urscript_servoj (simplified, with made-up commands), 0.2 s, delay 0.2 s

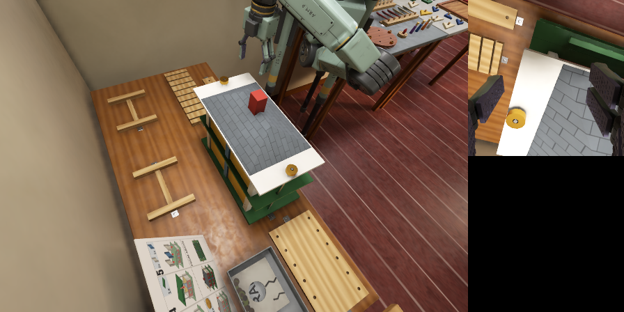R joints -22 112 51 112 53 113 105, 482 -222 344, 1 -1 -100, 50 87 -1, 84. Torso joints 611. Base. Camera 1119 -164 771, -54 -7 -84, -23 97 7
servoj([-0.3876, 1.9513, 0.8961, 1.9487, 0.9231, 1.9755, 1.8288])
rq_move(77)
set_torso([0.611])
set_base([0.000, 0.000, 0.0000])

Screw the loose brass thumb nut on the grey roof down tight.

servoj([-0.6030, 1.9421, 0.7536, 2.1289, 0.7598, 1.9645, 1.8029])
rq_move(1)
